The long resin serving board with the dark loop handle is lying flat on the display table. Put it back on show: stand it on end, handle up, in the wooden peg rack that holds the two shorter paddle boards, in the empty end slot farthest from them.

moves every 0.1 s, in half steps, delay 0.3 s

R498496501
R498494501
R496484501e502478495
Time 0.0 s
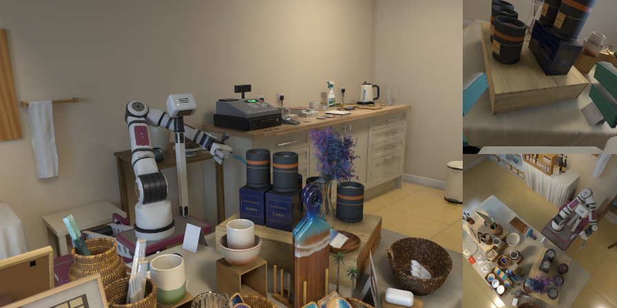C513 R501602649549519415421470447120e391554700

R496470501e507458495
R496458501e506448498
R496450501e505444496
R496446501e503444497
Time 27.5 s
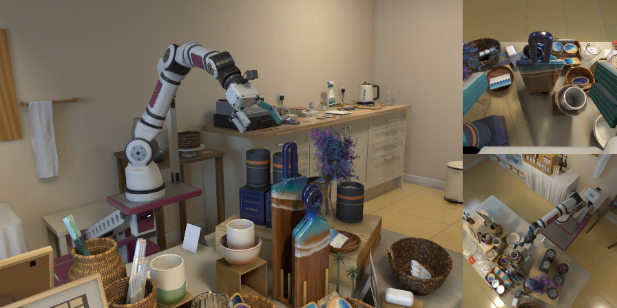C513 R521544521547568443422500437120e451496633

hold
hold
hold
hold
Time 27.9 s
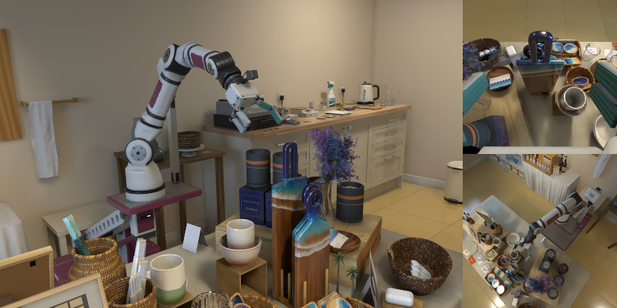C513 R521544521547568443422500437120e451496633

hold
hold
hold
hold
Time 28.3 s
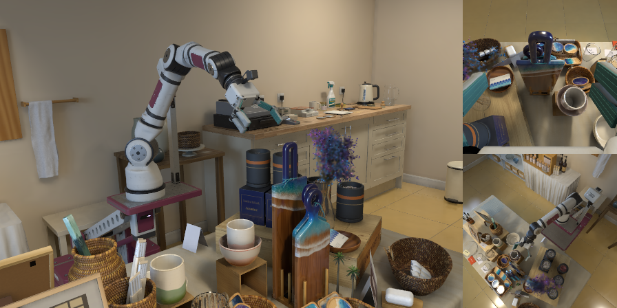C513 R521544521547568443422500437120e451496633

done
